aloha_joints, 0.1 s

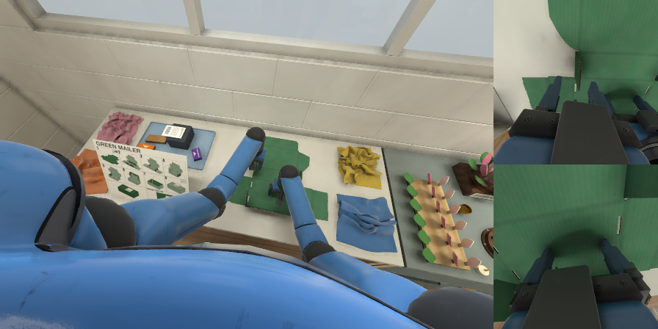R joints -21 11 72 0 -83 19, 466 -66 15, 0 0 -100, 4 -100 0, 94. L joints -15 23 69 0 -92 8, 558 90 93, 1 0 -100, -12 -99 0, 53. Torso joints 756. Base. Head 13 60. Camera 90 16 906, 49 12 -86, 23 -97 0
[-0.256, 0.406, 1.198, 0.003, -1.601, 0.137, 0.57, -0.368, 0.191, 1.262, 0.000, -1.451, 0.324, 1.00, 0.756, 0.000, 0.000, 0.000, 0.235, 1.045]

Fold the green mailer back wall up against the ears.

[-0.255, 0.411, 1.194, -0.003, -1.605, -0.292, 0.99, -0.368, 0.197, 1.221, 0.002, -1.418, 0.322, 1.00, 0.755, 0.000, 0.000, 0.001, 0.232, 1.045]
